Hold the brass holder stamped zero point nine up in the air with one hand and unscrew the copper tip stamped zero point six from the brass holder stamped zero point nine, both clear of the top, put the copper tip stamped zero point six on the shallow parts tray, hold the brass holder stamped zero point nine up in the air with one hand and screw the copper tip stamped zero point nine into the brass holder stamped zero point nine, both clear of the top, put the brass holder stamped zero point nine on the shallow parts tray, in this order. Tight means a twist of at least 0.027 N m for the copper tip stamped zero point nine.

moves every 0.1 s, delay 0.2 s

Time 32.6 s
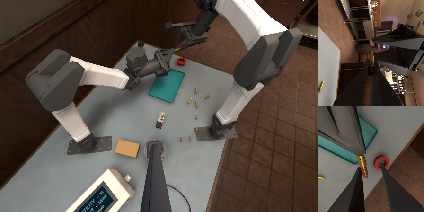C562 R522603381478594525463468587030 L518601377589503545519407468008

R500501499499498498500
hold
hold
R499500502501499499500 L499505500498500499500
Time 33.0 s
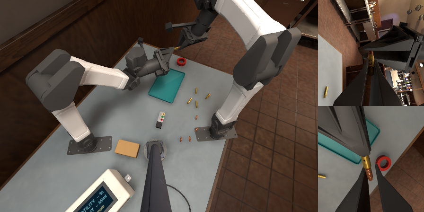C562 R523604380478595524462469588006 L517599377589501545520410462008

R498495505506500502500 L500500500480499490500
R496490508511501506500 L501495500458498480500
R495487511516502509500 L502496497437498470500
R495484512521502511500 L501495495422498464500
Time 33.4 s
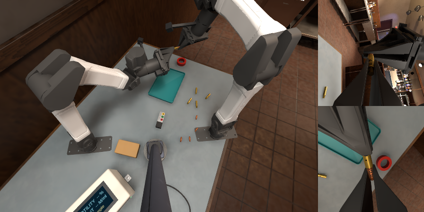C562 R523604380478595524463469587006 L518600377589501545516406469008

R495478512524502513500 L502491492414498459500
R494477512526502513500 L502492491410499458500
R494480512527502514500 L504503491406499458500
R493482513529502515500 L505513491403500459500
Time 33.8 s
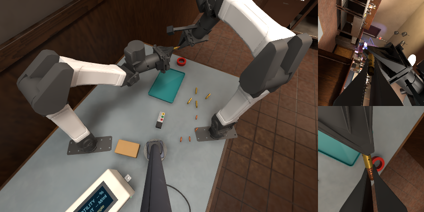C562 R523603380473588538466454582006 L517598377589502545486406532008

R492482513530502516500 L506512490402500458500
R492480513531501516500 L505506490402501458500
R494478513532501516500 L506497493404501456500
R495479512533501515500 L507490496407502454500
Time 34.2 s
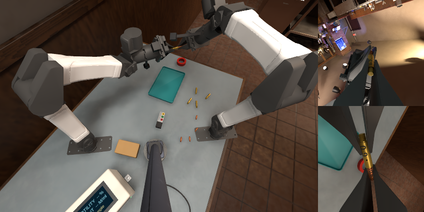C562 R523602380465576555473435571006 L517599377590504544460465585008

R496481509532501515500 L507487497407503454500
R497482506530501514500 L505487497408503454500
R497482504528501513500 L502490498407502454500
R498483503526500512500 L499494498407500455500
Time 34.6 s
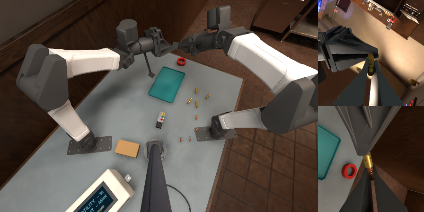C562 R522602381459556572481418554006 L518599377591504541462550578008

R498485502523500511500 L497495501406500455500
R499489500520499510500 L496497503409499456500
R499496498 L498505504419498462500
R499500496510499506524 L500511504433498469500
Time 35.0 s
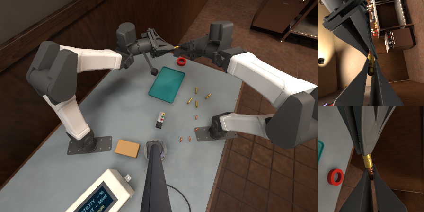C562 R522601381456538581489408537006 L518599376592502540491598516008

R499499496 L500510504453498478500
hold
hold
R499493499503499502514 L499499503495498496500
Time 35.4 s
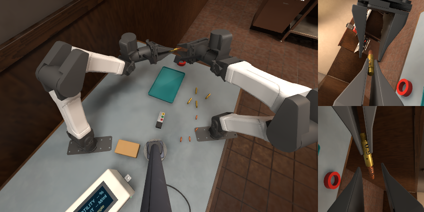C562 R522603381455533583491406532030 L518602376592503540513592464008

R500500498497499499500 L496493500518500506500
R500506497491498495500 L493488498542500517500
R501509495486498493500 L492487499564501527500
R501509494482497491500 L492484500579501535500
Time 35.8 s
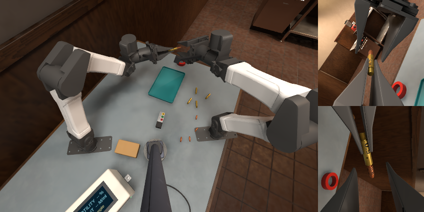C562 R522603381455532583491406532044 L518601377591502540513593467008

R501509493480497490500 L493477503589501539500
R503512490476497489500 L496474505595501541500
R506516488473498488500 L497478506596500543500
R508516488472499486500 L496483508596498544500
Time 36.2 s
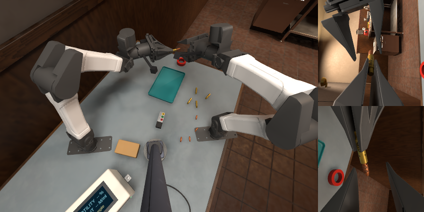C562 R522602381457545578485411543044 L517600376591503541484594530008

R507515485471499486500 L497493505594499546500
R505515483470498485500 L496498504593499547500
R506513482469498485500 L494491505594497546500
R507512483469497485500 L493485505596496544500
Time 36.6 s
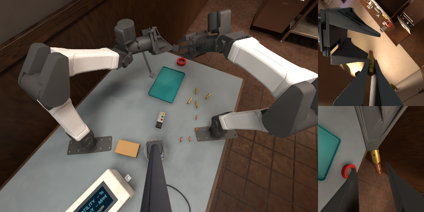C562 R523602380461564566477424560044 L517598377591502542459534585008

R507511483470497485500 L493482504596495544500
R507510483471497485500 L495479504598495543500
R507509483473498486500 L497484504598497543500
R507508484474498487486 L499490503598498544500
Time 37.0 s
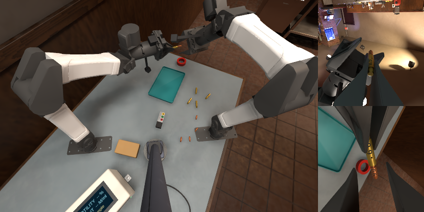C562 R523602380467581549470442576044 L517598377590503544463451579008

R506506486477498488500 L500491500598498544500
R505505489480497490500 L500493498595498543500
R503504493485497491500 L500503499581499538500
R501503496 L498511500564500532500
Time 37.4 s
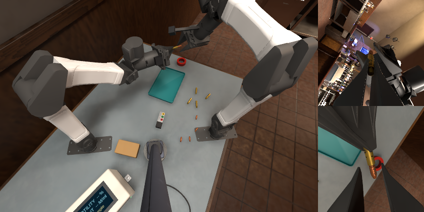C562 R523603379474591533465460585030 L517598377589500545492402516008

L498509500545501522500
R501502496495498496500 L498503500
L498499500518501507500
hold
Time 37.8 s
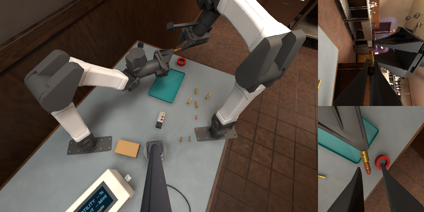C562 R523603379477594525463468587030 L517602377589502545518406469008

hold
R500502499499498498470
hold
hold
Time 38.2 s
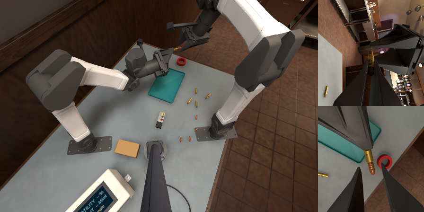C562 R524603378478595524463469588030 L517600377589501545520410462008

hold
R500501500500498499500 L498503501499500499500
R498497503505499502500 L499498501481499490500
R497492507510500506500 L501493501460498479500
R496490509515500508500 L502493499438498470500
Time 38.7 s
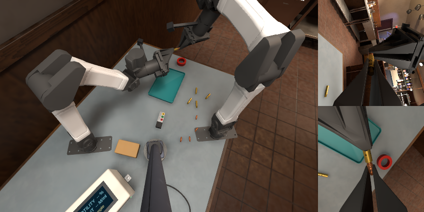C562 R524603378478594524463469588006 L517600377589501545520410462008

R495486510520500510500 L502492497423498463500
R494480510524501512500 L502487494415498459500
R494480510526501513500 L502488491410499457500
R493483511527501514500 L504498491407499457500
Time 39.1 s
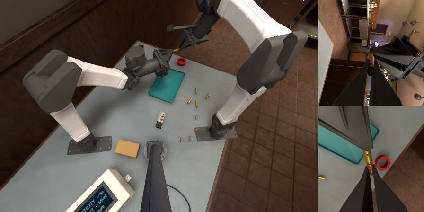C562 R524603379475592532465461585006 L517601377589502545500400506008

R492484512528501514500 L506507492404500458500
R492484512529501515500 L507506491403501458500
R492482512531500516500 L506500491404501457500
R494481511532500516500 L507492492406502455500
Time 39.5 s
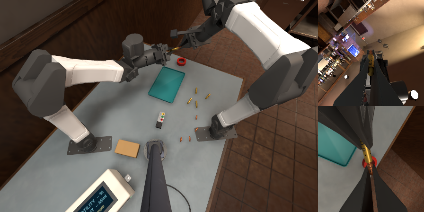C562 R524602379468581549470442576006 L517600377589503545467437570008

R496482509532500515500 L507486494408503454500
R496484507530500514500 L507483495409504453500
R496485505529500513500 L506482497409504453500
R497486504527500512500 L504486497409503453500
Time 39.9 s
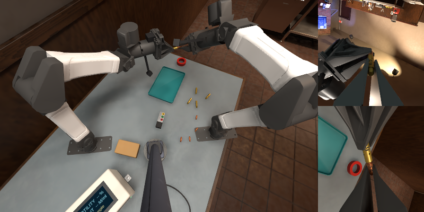C562 R523601380460563567478423559006 L517599377590504543457519589008

R498486502525500512500 L501490497408502454500
R499488501523500510500 L499491500408501454500
R500491499519499509500 L498493501410500455500
R500498497514499507500 L499502502420499461500
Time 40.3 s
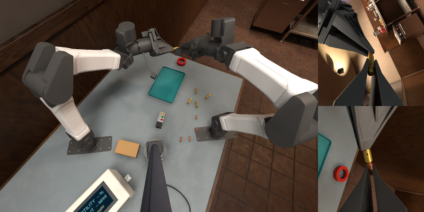C562 R523600380457544579486410542006 L518599376591502541478587544008

R501503496509499505524 L501509502434499469500
R501502496 L501509503453499478500
R501500496 L501507503
hold
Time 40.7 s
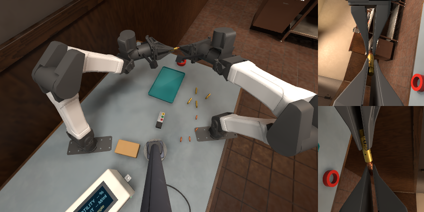C562 R523602379455533583490406532022 L518600376592501540509597477008

R500495499503499502514 L500500502495499496500
R501501499498499499500 L498494500517500507500
R501507499492498495500 L496489500541500518500
R501511497487498492500 L495488501562500528500
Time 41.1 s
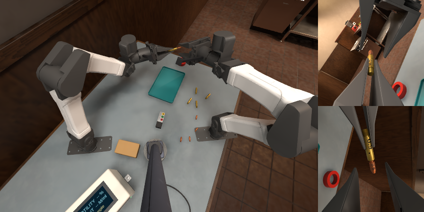C562 R523602379454531583491405530044 L518600376592500540517591461008

R500512496483499490500 L496484502578501536500
R501510495480499489500 L496476504589501539500
R502511492477499488500 L497474506594501541500
R504513491474499487500 L497478507596499543500
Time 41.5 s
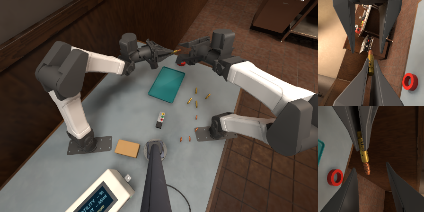C562 R523603379455539580487408537044 L518602376591504540495600501008

R504514489472499486500 L496485508595498544500
R505514487471499485500 L496494505594499546500
R505514485470499485500 L494497504593499547500
R505514484469498484500 L492491505594498546500
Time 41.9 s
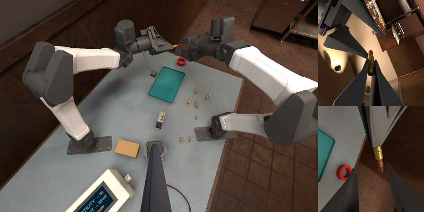C562 R523602379459557571480418553044 L517598377591503542466562570008

R505513485469498484500 L491484505596496544500
R505512486470498485500 L492481503597495544500
R505511486471498485500 L494479503598496544500
R505509486473498486500 L497483503598497544500
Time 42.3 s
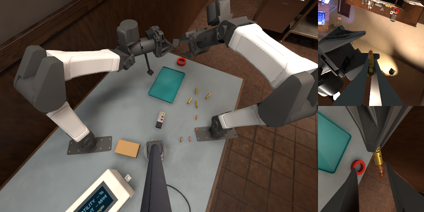C562 R523602379465575556472435570044 L518598377590503544457481589008

R505508487475498487486 L499489503597498544500
R504506488478498488500 L500490501597498544500
R504505490480498489500 L501493499595499543500
R502504494 L501502501581500538500
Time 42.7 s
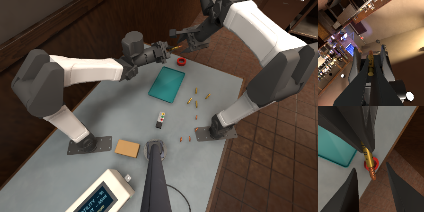C562 R523603379472588539466453582032 L518598376589502545480413544008

R500503497 L499511502564501532500
R500503498492498495500 L498509501545501523500
L498503500
hold
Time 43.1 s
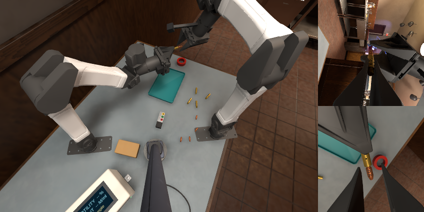C562 R523603380477593528464465587030 L518600377589502546512403480008

hold
R501502497499498497470
hold
hold
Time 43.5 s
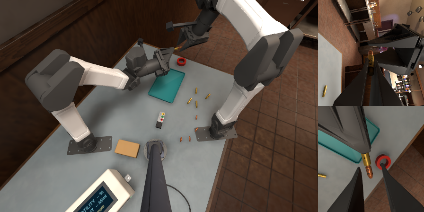C562 R523603379478594525463469588030 L517599377589501545520409463008

hold
R500500500501498499500 L499504500498500499500
R498495504505499502500 L500498500481499490500
R496491509511500506500 L500493500459498479500
R496489511516501508500 L501493498438498469500
